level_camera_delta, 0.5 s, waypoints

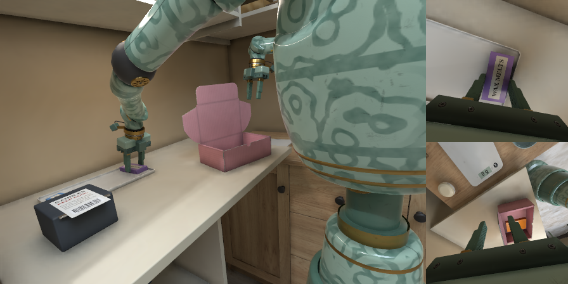R 173 66 994, -18 97 -16, 58 -3 -82, 46. L -319 259 779, -24 96 17, 55 -1 84, 49. Base. Camera 1145, -2 25 97, 100 10 0

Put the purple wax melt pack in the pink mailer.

R500500500 L528453477499502501496 B500500500
